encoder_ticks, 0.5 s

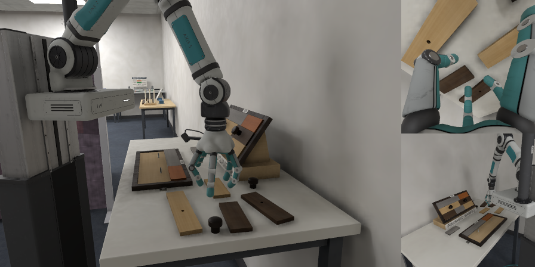R joints 10 41 113 0 26 -29, 526 -78 73, 0 0 -100, 95 32 0, 71, tips 0 -44 146, 113 -36 129, 26 35 147, -26 35 147, -112 -37 129. Torso joints 812. Base. Camera 622 -796 364, -18 96 -21, 98 18 -2
2158,2510,3339,2052,2342,1720,71,0,-44,146,113,-36,129,26,35,147,-26,35,147,-112,-37,129,812,0,0,2048

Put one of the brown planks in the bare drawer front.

2226,2611,3164,2048,2414,1665,73,0,-44,146,113,-37,130,27,36,147,-26,36,147,-112,-36,130,812,0,0,2048
